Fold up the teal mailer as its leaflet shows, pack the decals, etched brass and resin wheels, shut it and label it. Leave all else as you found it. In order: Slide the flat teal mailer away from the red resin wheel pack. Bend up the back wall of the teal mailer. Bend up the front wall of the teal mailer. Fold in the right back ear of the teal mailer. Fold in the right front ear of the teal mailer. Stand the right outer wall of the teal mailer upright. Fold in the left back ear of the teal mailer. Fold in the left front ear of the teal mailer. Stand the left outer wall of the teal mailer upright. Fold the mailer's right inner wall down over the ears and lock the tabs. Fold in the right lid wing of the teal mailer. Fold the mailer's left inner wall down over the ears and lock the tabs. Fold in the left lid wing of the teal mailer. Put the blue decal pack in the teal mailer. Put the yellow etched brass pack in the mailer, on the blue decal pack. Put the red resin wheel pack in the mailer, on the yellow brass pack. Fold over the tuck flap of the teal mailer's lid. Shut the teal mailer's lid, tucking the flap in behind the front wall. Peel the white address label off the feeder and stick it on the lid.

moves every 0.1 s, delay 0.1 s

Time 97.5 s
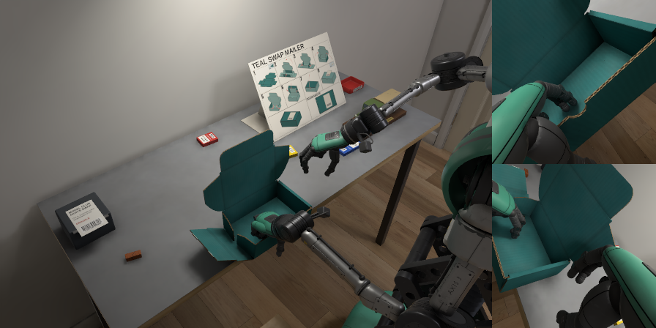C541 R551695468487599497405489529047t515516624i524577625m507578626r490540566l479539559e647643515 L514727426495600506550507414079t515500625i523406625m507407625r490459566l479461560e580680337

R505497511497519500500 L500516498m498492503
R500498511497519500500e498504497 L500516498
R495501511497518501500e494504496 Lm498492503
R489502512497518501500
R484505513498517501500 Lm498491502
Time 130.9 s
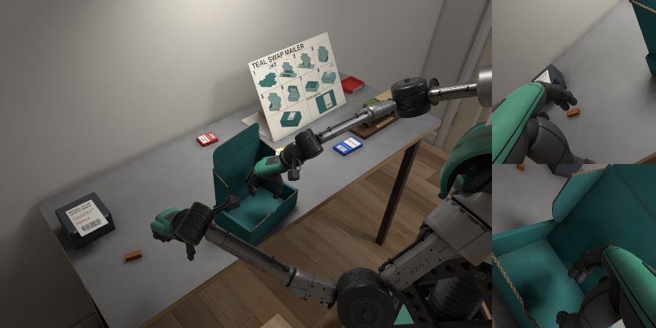C541 R513705453498600500404498530055t515512625i523582625m507582626r490540566l479539559e612647489 L457690395495600507561508421082t515501624i524405625m507405625r490460566l479461560e548661340

R540480479501508503500e512503514
R529489485500506502500
hold
hold
hold
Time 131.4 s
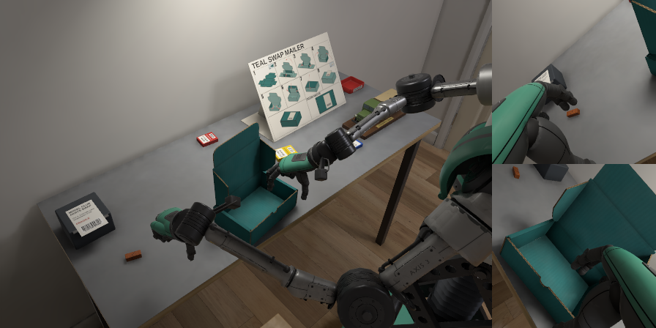C541 R525698447495600502408494538081t514499624i523595625m507595626r490540566l479539559e615648493 L458690395495600507561509421082t515501624i524405625m507405625r490460566l479461560e548661340

hold
hold
R502499500 L501499500
R503499499 L502499500
R502499500
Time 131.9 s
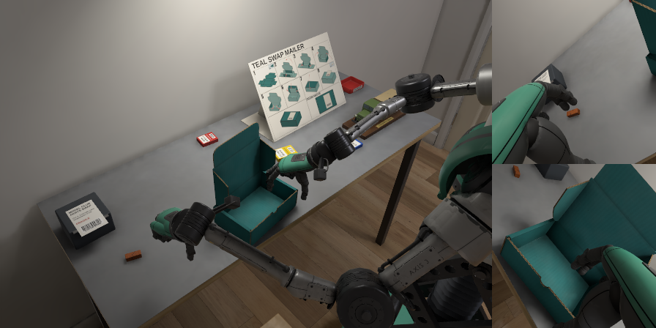C541 R526698446495600502408495538081t514499624i523595625m507595626r490540566l479539559e615648493 L458690395495600507561509421082t515501624i524405625m507405625r490460566l479461560e548661340

hold
hold
R515502517500503500500
R529504535500506500500
R537505546500508499500e537500533
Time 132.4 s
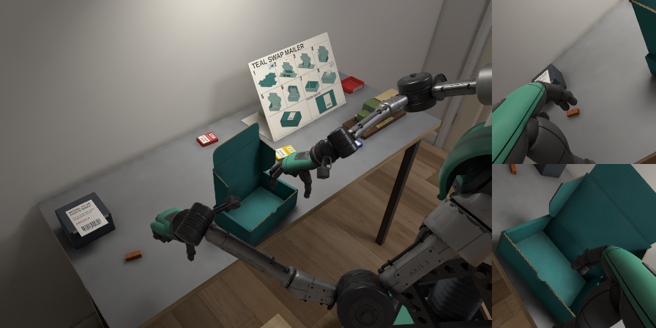C541 R531698453495600502409495542081t515499624i523595625m507595626r490540566l479539559e621649498 L458690395495600507561508421082t515501624i524405625m507405625r490460566l479461560e548661340

R538505546500508499500e538497530
R537505545500508499500e540496528
R536505544500508499500e542495525
R536506544500508499500e542494522
R536505545500508499500e543491520
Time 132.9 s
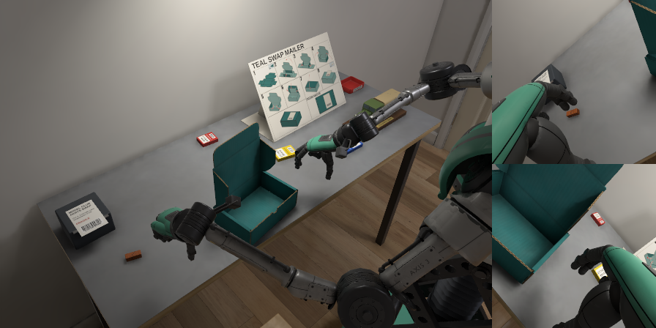C541 R551701476496600502416495554081t515499624i523595625m507595626r490540566l479539559e643646512 L458690395495600507561509421082t515501624i524405625m507405625r490460566l479461560e548661340

R537505545499509499500e544490517
R537505545499509499500e544488514
R537505544500508499500e544486511
R536505544500508499500e544484509
R536505545500508499500e542483506
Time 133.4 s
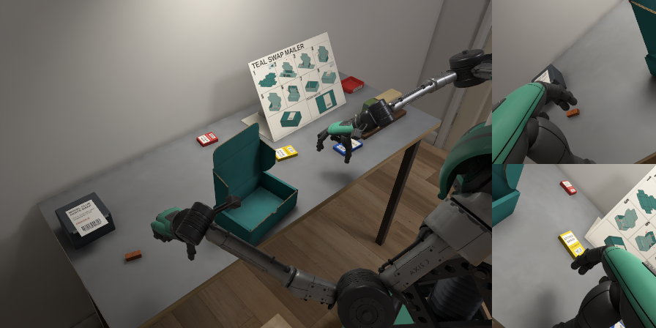C541 R570703499497600502425497567081t515499624i523595625m507595626r490540566l479539559e666640519 L458690395495600507561509421082t515501624i524405625m507405625r490460566l479461560e548661340

R536505545500508499500e540482503
R536505545500508499500
R537505544500508499500
R537505544499508499500
R534504542500508500500
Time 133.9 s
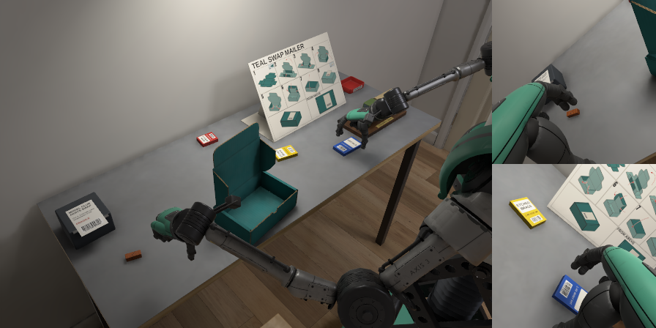C541 R590706521499600501436498577081t514499624i523595625m507595626r490540566l479539559e686630518 L458690395495600507561509421082t515501624i524405625m507405625r490460566l479461560e548661340

R522503527500505500500
hold
hold
R499499499
R499501500t501502500i500497500m500498500
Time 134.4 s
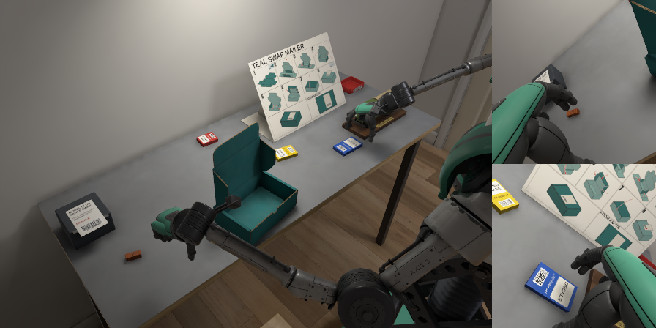C541 R595707528499600501439498579081t514499624i523595625m507595626r490540566l479539559e690627517 L458690395495600507561508421082t515501624i524405625m507405625r490460566l479461560e548661340

R495511506500501500500t501503500i500499500m500499499
R490523510500502500500t501509501i500496501m500496500r500500498l500500499
R489528512t500501500i500499500m499500500r499500500l500500501
R490526510500502500500t500506500i500495500m500496500r500500499l500500499
R493524507t499497500i500501500m500499500r500500501l500500501
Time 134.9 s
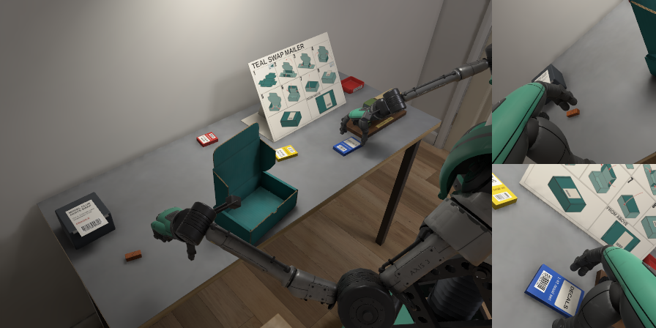C541 R591717533499600501441499581073t515504625i523591626m506592625r490540566l479539559e684633518 L458690395495600507561508421082t515501624i524405625m507405625r490460566l479461560e548661340

R496522503t500498500i500501500e488509500
R499520501m500501500
R500517501
R501512500
hold
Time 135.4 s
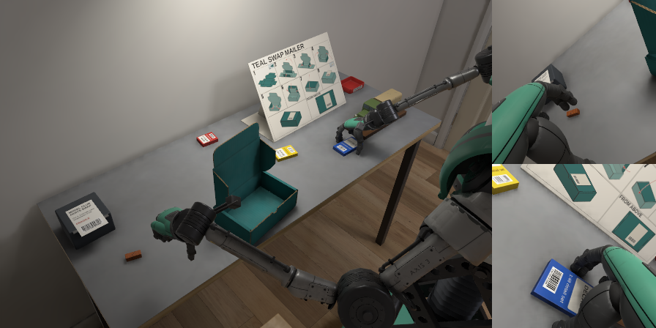C541 R590726534499600501442499581076t515501625i523592626m506592625r490540566l478539560e680637518 L458690395495600507561509421082t515501624i524405625m507405625r490460566l479461560e548661340

R501504499t500501500
Ri500501500
Rt501505500i500498500m500497500r500500499l501500499
R501501499t501510501i500496500m500495500r500500497l501500497
R501498499t501512501i500495501m500493500
Rt501512500i500495500m500494499r500500497
R500498501t500509500i500496500m500495500r500500497l501500497
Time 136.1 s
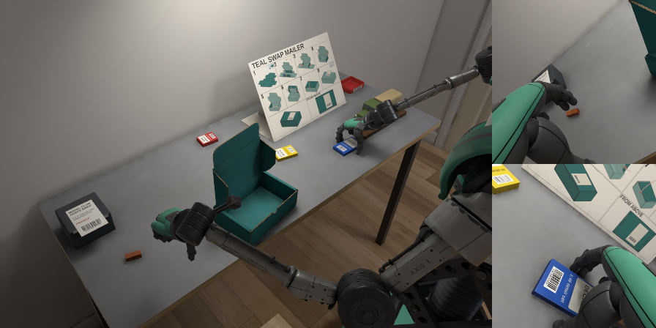C541 R590725534499600501442499581060t516511625i523587626m506585625r490540563l479539557e680637518 L458690395495600507561508421082t515501624i524405625m507405625r490460566l479461560e548661340

Rt500507499i500495499m500495499r500500497
R500499500t500508499i500493499m500493500r500500497
Rt500508498i500493499m500493499r500500497l500500498
Rt500509499i500493500m500492500l500500498
R500496500t500510499r500501497
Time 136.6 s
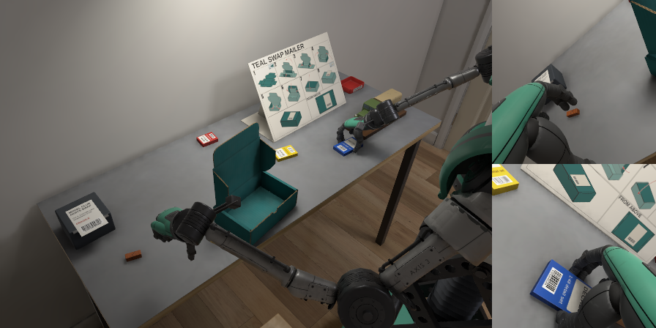C541 R590725534499600501442498581051t515515624i523581625m506581625r490540559l479539554e681637518 L458690395495600507561509421082t515501624i524405625m507405625r490460566l479461560e548661340

R500484500t500511499i500494500m500493499l500501498
R498473498
R495470492500498500500r499501499
R490474483500497500500
R484479474501495500500t501512499r499501499l500501499
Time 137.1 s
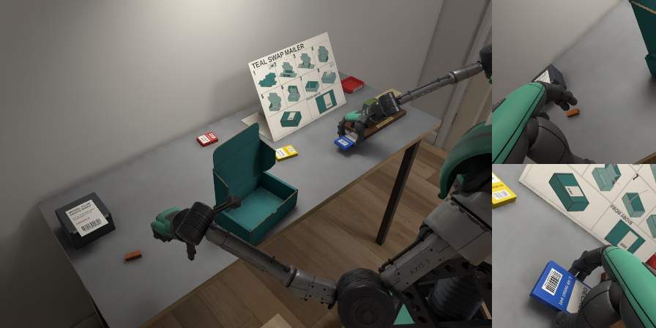C541 R588714530499600501440498580050t515515624i524580626m507580625r490541557l479540552e682633518 L458690395495600507561509421082t515501624i524405625m507405625r490460566l479461560e548661340

R478484465501493500500
R474487459501492500500
R472488456501492500500r500502499l500501500e474510501
R472489455501491500500e471510500
R472489455501491500500e469511498
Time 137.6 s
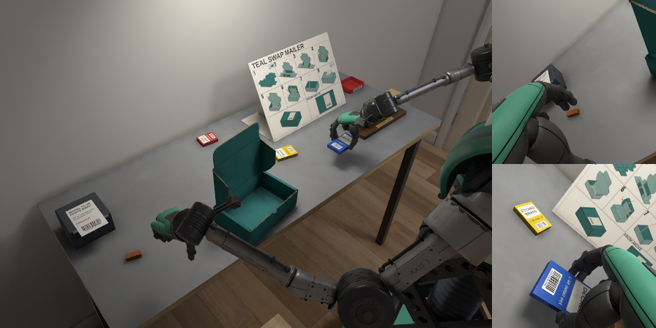C541 R576707512498600503431497572050t515515625i524580626m507580625r490543556l478542551e671638519 L458690395495600507561508421082t515501624i524405625m507405625r490460566l479461560e548661340

R471489455500491501500e468512496
R471490455500491501500e465511495
R470491456500492500500
R469492457501492500500
R467492458500493500500
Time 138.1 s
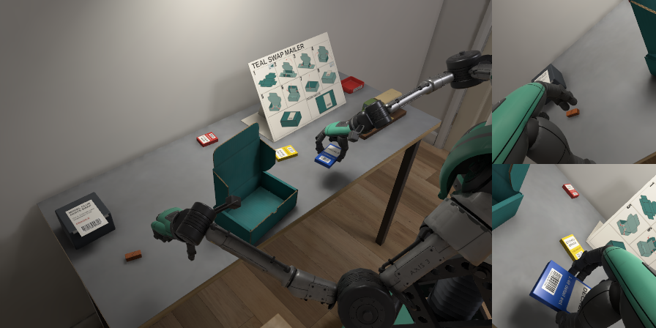C541 R559702488498600504419496559050t515515625i524580626m507580625r490543556l478542551e653644516 L458690395495600507561508421082t515501624i524405625m507405625r490460566l479461560e548661340

R467493458500493500500
R467494458500493500500e458505482
R467495459500493500500
R465496460500493500500
R464497461499494500500
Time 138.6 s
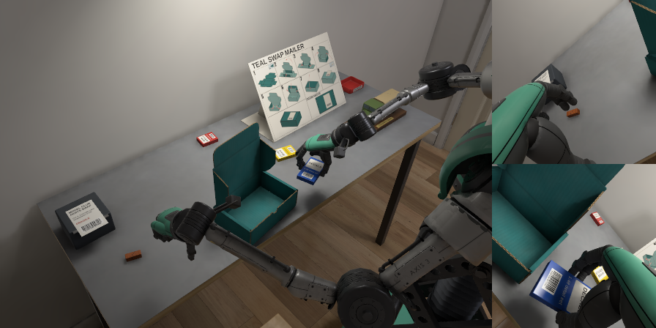C541 R543700469498600504413496550050t515515625i524580626m507580625r490543556l478542551e631648506 L458690395495600507561508421082t515501624i524405625m507405625r490460566l479461560e548661340

R462499463498495500500e462501471
R461500464498495500500e463498469
R460501465498496500500e465498466
R465502469499496500500e471498467
R479501482
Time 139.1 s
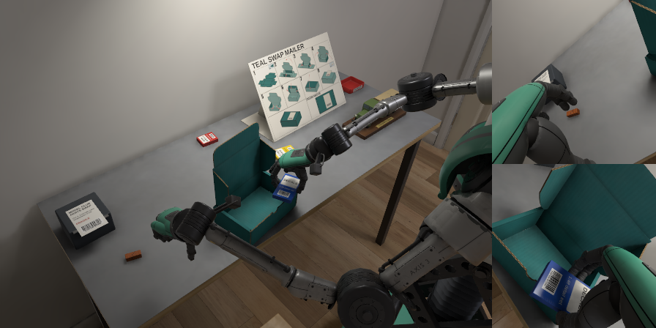C541 R523700450499600501409499542050t515515625i524580626m507580625r490543556l478542551e613648489 L458690395495600507561508421082t515501624i524405625m507405625r490460566l479461560e548661340

hold
hold
R501499502499500501500
Rt502512499
R500500500
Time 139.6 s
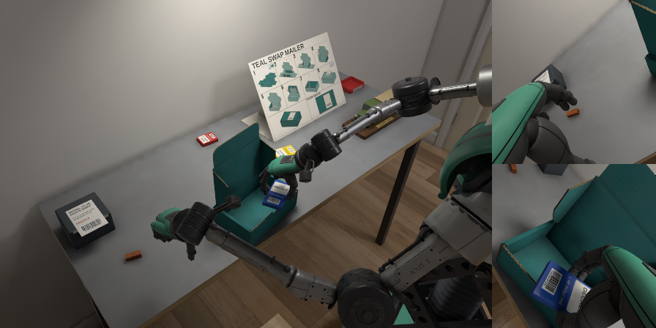C541 R519700447498600500409498541050t515515625i524580626m507580625r490543556l478542551e612647488 L458690395495600507561508421082t515501624i524405625m507405625r490460566l479461560e548661340

R496501501
R484504505
R474508509
R473514510500501500500
R478519508e488496483
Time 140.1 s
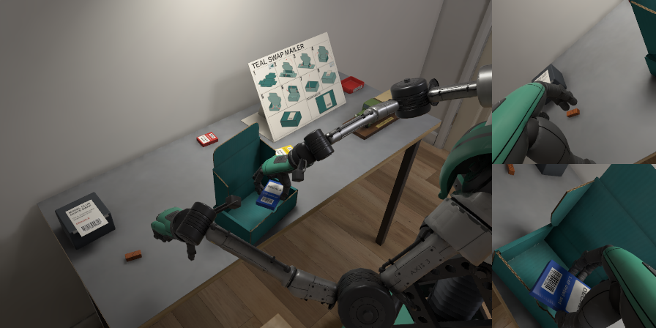C541 R512702450499600500409499541050t517515625i524580626m507580625r490543556l478542551e608647483 L458690395495600507561509421082t515501624i524405625m507405625r490460566l479461560e548661340

R485524505e491498485
R491527504t500511498
R496531503
R498529502
R499525502
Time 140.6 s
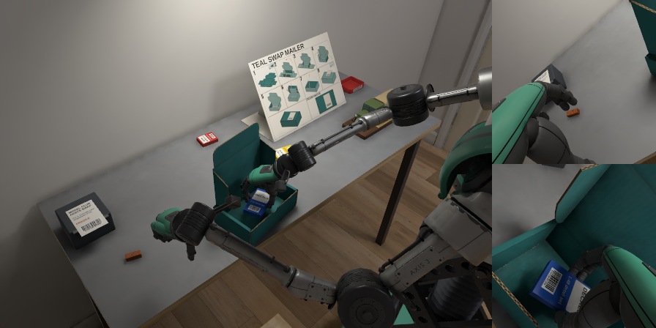C541 R506716452499600500409499541050t517515624i524580626m507580625r490543556l478542551e605649475 L458690395495600507561508421082t515501624i524405625m507405625r490460566l479461560e548661340

R499519500
R500514501
R500510500
hold
Rt499508499i499497499m500496499
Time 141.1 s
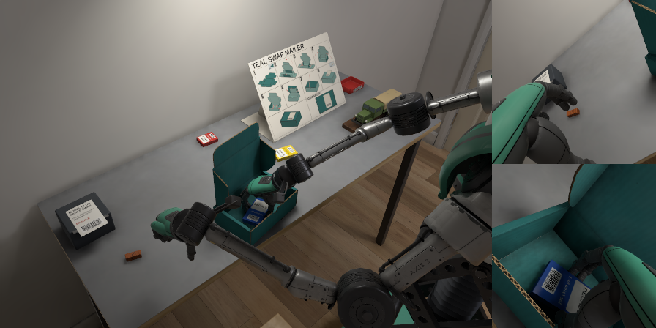C541 R505725452498600500409498541050t517515624i524580626m507580625r490543556l478542551e605651471 L458690395495600507561508421082t515501624i524405625m507405625r490460566l479461560e548661340

Rt500502500i500499500m500499500
Rt500499500i500501500m500501500
Rt500499500i500502500m500502500
Rt500498500i500502500m500502500
Rt500498500i500503500m500503500
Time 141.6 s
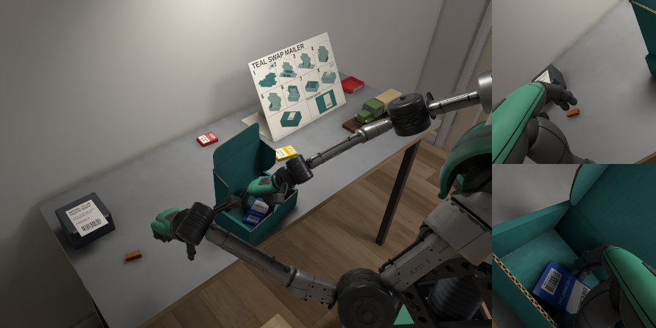C541 R505725452498600500409498541054t516513624i524582625m507582625r490543556l478542551e605651471 L458690395495600507561508421082t515501624i524405625m507405625r490460566l479461560e548661340

Rt500493500i500506500m500506500r500499502l500499501
Rt499494500i500504500m500505500r500496504l500500503
Rr500499505l500499504
Rr500499503l501498506
R500496500r500500506
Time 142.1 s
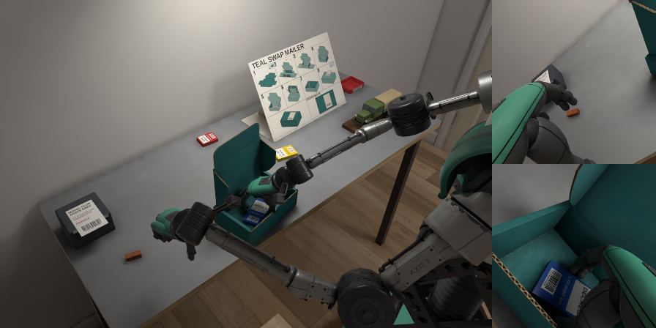C541 R505725452498600500409498541066t516506624i524587625m507587625r490541560l478541554e605651471 L458690395495600507561508421082t515501624i524405625m507405625r490460566l479461560e548661340

R500483500l501499502
R500471500r500499504l500500502
R501465500r500500502e499487517
R503466500t500496500i500504500m500504500e499487517
R508468498501499500500t500492500i500508500m500508500l501500501
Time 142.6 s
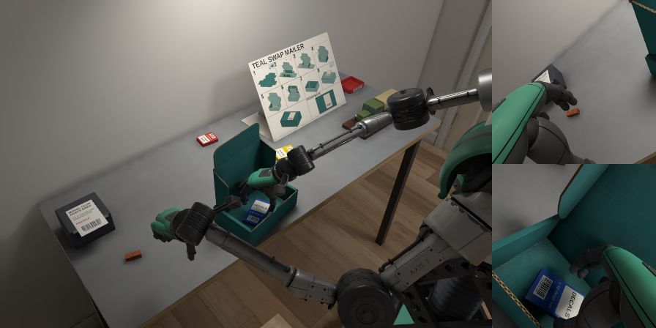C541 R506711452498600500409498541067t515506624i524588625m507588625r490540566l478540559e605647478 L458690395495600507561509421082t515501624i524405625m507405625r490460566l479461560e548661340

R516472495t500493500
R527476493500499501500
R536480491500498501500
R544483489501498501500e520501528
R542486489501498501500e518500523
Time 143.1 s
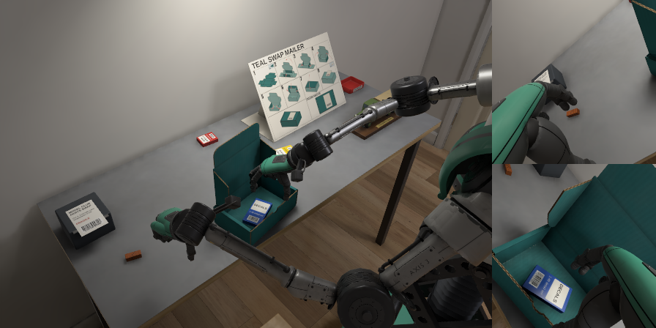C541 R518700449496600502408496539081t515499624i524595625m507595625r490540566l479539559e613646491 L458690395495600507561508421082t515501624i524405625m507405625r490460566l479461560e548661340

R525493493e511500513
R509499497
hold
hold
hold
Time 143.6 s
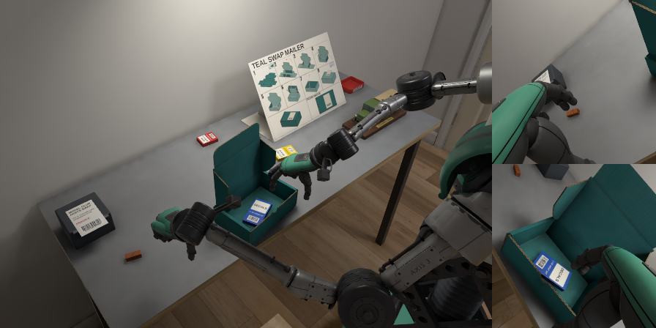C541 R527698446495600502408495538081t515498624i524595625m507595625r490540566l479539559e616646494 L458690395495600507561508421082t515501624i524405625m507405625r490460566l479461560e548661340

R512502517501506501500
R524505534503512502500
R529508545504515502500e526503523
R526508546503515501500e525501521
R521507548502514500500e525499520
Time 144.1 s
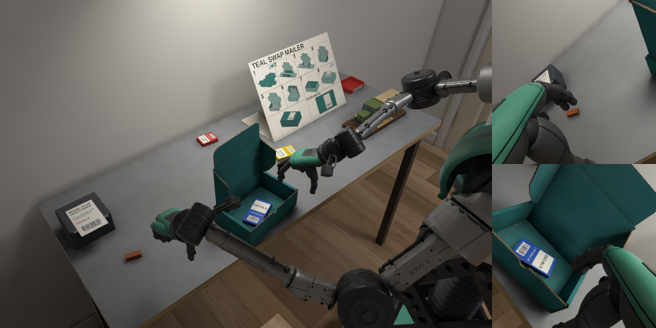C541 R536700460494600507415491552081t515498624i524595625m507595625r490540566l479539559e625648502 L458690395495600507561509421082t515501624i524405625m507405625r490460566l479461560e548661340

R516507548500513500500e524498517
R509506551498512499500e521497515
R503506552497512499500e517496512
R498506553497513498500e510496508
R493505552498514499500e503496504
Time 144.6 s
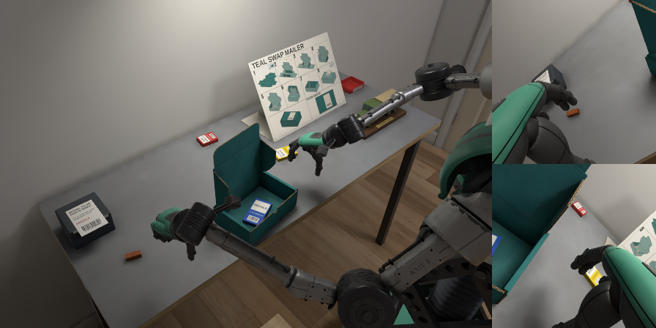C541 R542703486496600506429493570081t515498624i524595625m507595625r490540566l479539559e635646509 L458690395495600507561509421082t515501624i524405625m507405625r490460566l479461560e548661340

R488506551498515499500e496497500
R484505550498517499500
R483505550498518499500
R485505546498516500500
R491503530499510500500
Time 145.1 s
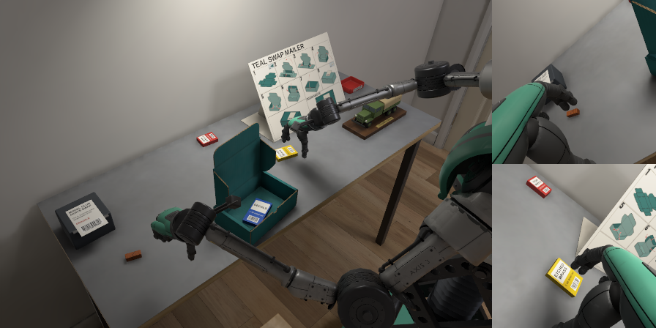C541 R536706512500600502452498588081t515498624i524595625m507595625r490540566l479539559e630645507 L458690395495600507561508421082t515501624i524405625m507405625r490460566l479461560e548661340

hold
hold
R500499499
R499502501t500503500i500497500m500497500
R496512507t500502500i500499500m500499500
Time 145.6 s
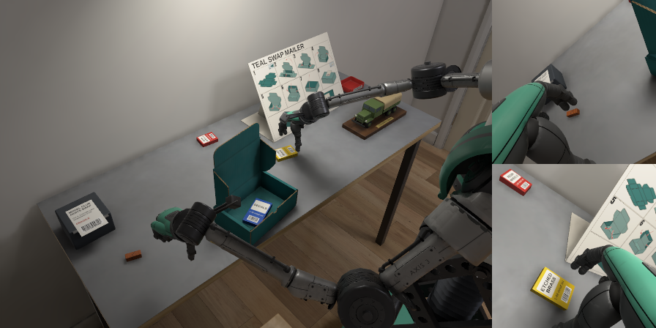C541 R534707517500600501458499591081t515498624i524595625m507595625r490540566l479539559e629645506 L458690395495600507561509421082t515501624i524405625m507405625r490460566l479461560e548661340

R494522512t500507500i500497500m500496500r500500499l500500499
R494527514t500503500i500497500r500500501l500499500
R495526511t500504500r500500499
R497524508t500499500r500500501l500500501
R498522504e493504492
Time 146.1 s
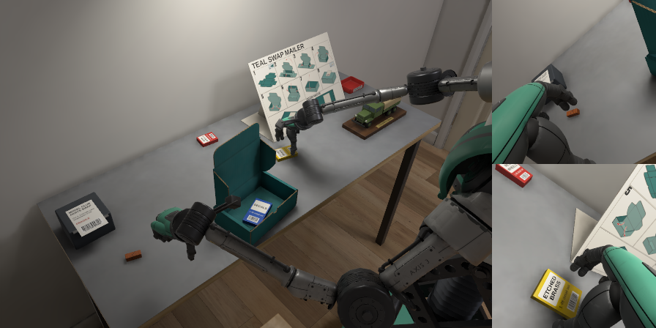C541 R531718523500600501457499590072t515504624i524590625m507591625r490540566l479539559e625649501 L458690395495600507561508421082t515501624i524405625m507405625r490460566l479461560e548661340

R500521502
R500518501
R501511500
Rt500501500
R501504500501501500500
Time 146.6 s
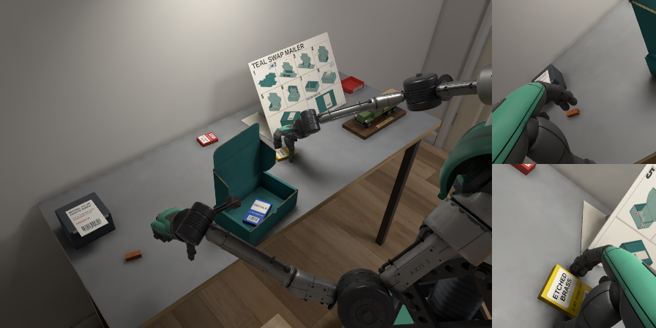C541 R531726524499600501457499590072t514503624i524590625m507591625r490540567l478539560e623650498 L458690395495600507561509421082t515501624i524405625m507405625r490460566l479461560e548661340

hold
hold
R501501500t501504500i500497500m500497500
R501498500t501509500i500492500m500491500
Rt501513500i500488500m500488500
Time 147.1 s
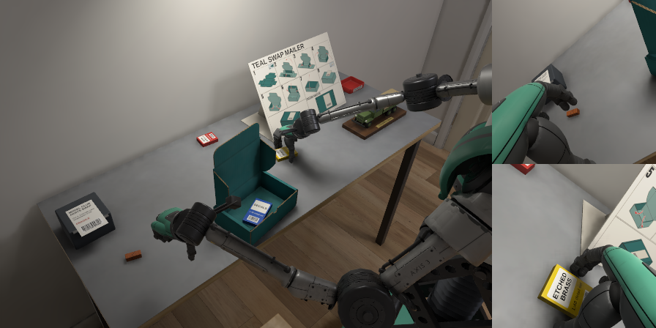C541 R531726524500600501458499591067t515505624i524587625m507588625r490540567l478539560e623650498 L458690395495600507561508421082t515501624i524405625m507405625r490460566l479461560e548661340

R500498500t500512500i500488500m500488500
Rt500511500i500488500m500488500
Rt500501500i500499500m500495500
Rt501503500i500500499m499500500r500500499
Rt501508499i500499499m499500499r500500497l501500498
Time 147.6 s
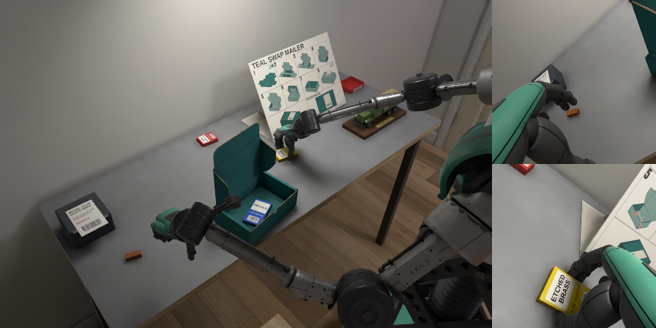C541 R531725524499600502458498591049t515513624i524577625m507577626r490540566l478539560e623650499 L458690395495600507561509421082t515501624i524405625m507405625r490460566l479461560e548661340

Rt501513499i499496500m500497499
Rt500511499i499495500r500500497l501500497
R500497500t500511499i499492500m500493499r500500497l501500497
R500486500r500500497
R501474499i500492499r500500497l500500498
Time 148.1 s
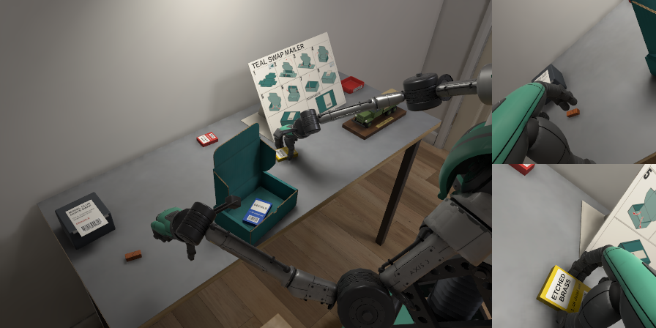C541 R531723524499600502458498591047t515515624i523577626m506577625r490540562l479539556e624649500 L458690395495600507561508421082t515501624i524405625m507405625r490460566l479461560e548661340

R503468493500499500500t501512499r500500497l500500498
R506470485500497500500
R509473474499495500500i499494499r500501497l500501498e512492513
R512477465499494500500e513493512
R514479458500493500500
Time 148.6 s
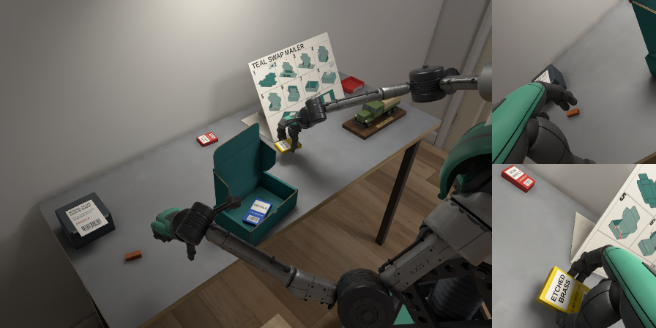C541 R534708514499600501453498588047t515515625i524577626m506577625r490541558l479540553e630645506 L458690395495600507561509421082t515501624i524405625m507405625r490460566l479461560e548661340

R516481454500493499500t501513498r500501498l500501498
R516481452499492499500
R515482451499491500500
R511486450499490500500t500512498r499502499l500501499e498499500
R506490449499489499500
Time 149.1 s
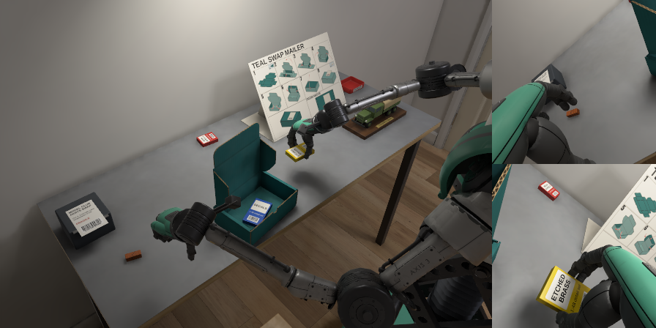C541 R541700492498600501442498581047t515515624i523577625m506577626r490542556l478541551e633645508 L458690395495600507561508421082t515501624i524405625m507405625r490460566l479461560e548661340

R499495448500488499500
R494498448500486500500
R487501449500485500500
R481502453500485500500e476501481
R472502458500484500500e473497479
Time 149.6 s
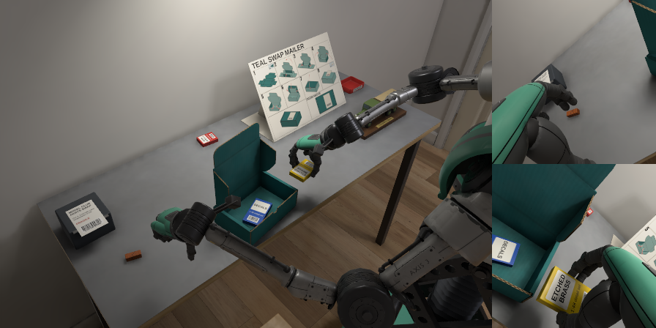C541 R537699464499600501422498563047t515515624i523577625m506577626r490543556l478542550e624647501 L458690395495600507561508421082t515501624i524405625m507405625r490460566l479461560e548661340

R466502462500484500500e472496476
R461503464500484500500e472497472
R462503467500485500500e474496472
R475501480500490501500
hold
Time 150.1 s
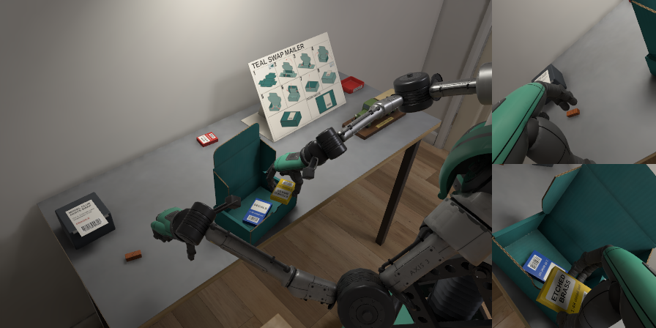C541 R519700447499600501409499541047t515515624i523577625m506577626r490543556l478542550e610645488 L458690395495600507561508421082t515501624i524405625m507405625r490460566l479461560e548661340

R499499501499500501500
hold
R499500501
R487503504
R476507508
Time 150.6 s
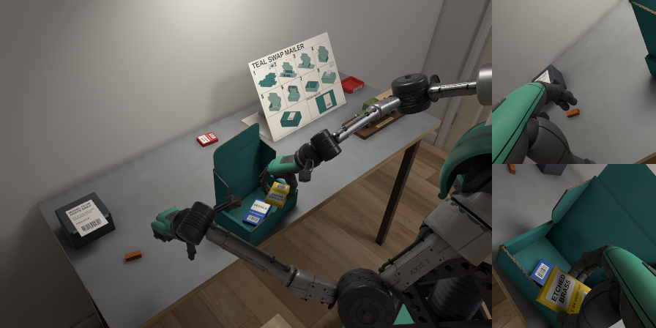C541 R518700447498600500409498541047t515515624i523577625m506577626r490543556l478542550e610645487 L458690395495600507561508421082t515501624i524405625m507405625r490460566l479461560e548661340

R473511511500499500500
R476514510
R483519508
R489523505
R494526504
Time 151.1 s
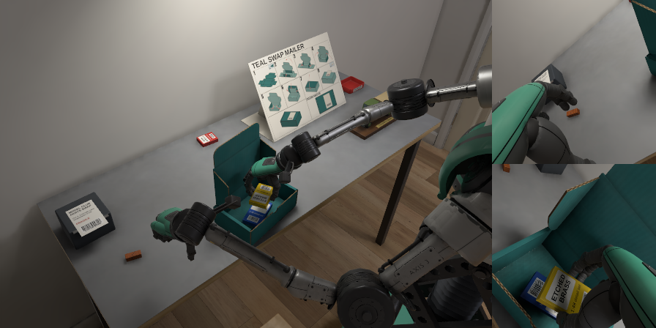C541 R507708452499600500409499541047t515515624i523577625m506577626r490543556l478542550e606646479 L458690395495600507561508421082t515501624i524405625m507405625r490460566l479461560e548661340

R497525503
R498522502
R499518501
R500513500
R500509500e499500496
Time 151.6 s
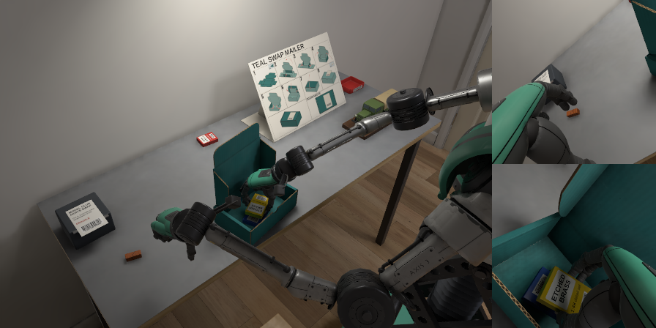C541 R505719453499600500409499541047t515515624i523577625m506577626r490543556l478542550e605650474 L458690395495600507561508421082t515501624i524405625m507405625r490460566l479461560e548661340

R500505500
R500501500t501509499i500495500m500495499
Rt500503500i500498500m500498500
Rt500499500i500501500m500501500
Rt500499500i500501500
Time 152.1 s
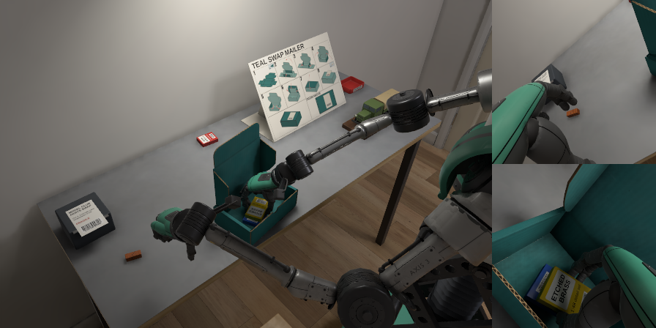C541 R505721453498600500409498541050t515513624i524578626m506578626r490543556l478542550e605650473 L458690395495600507561508421082t515501624i524405625m507405625r490460566l479461560e548661340

Rt500499500i500502500m500502500
Rt500498500i500503500m500503500
Rt500495500i500506500m500506500r500499501l500499501
Rt500494500i500507500m500507500r500499502l501497503
Rt500496500r500498506l500499504
Rr500499504l501498504
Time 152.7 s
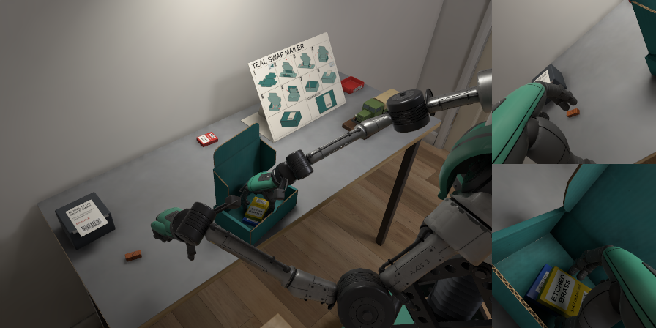C541 R505721453498600500409498541063t514507624i524586626m506586626r490541559l478540554e605650473 L458690395495600507561508421082t515501624i524405625m507405625r490460566l479461560e548661340

R500498500r500498504l501499505
R501487500t501500500r500499505l501499504
R501475499l501500504
R502469499l500500502
R504470498t500497500i500503500m500503500r500500502
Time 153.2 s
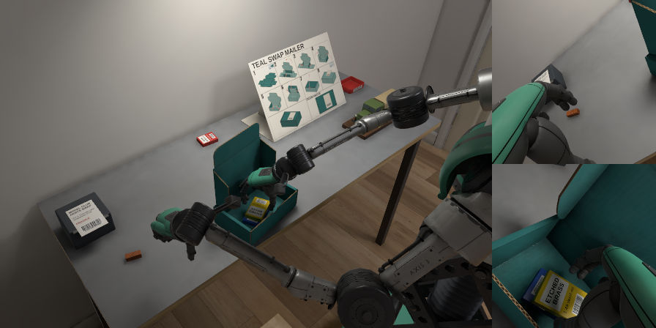C541 R505713453498600500409498541064t515507624i524586626m506586626r490540565l479539559e605647477 L458690395495600507561508421082t515501624i524405625m507405625r490460566l479461560e548661340

R510473497t500492500i500509500m500509500
R517475495500499500500t500492500e507493521
R527479493501499501500e512495526
R536483491501498501500
R541485489501498501500
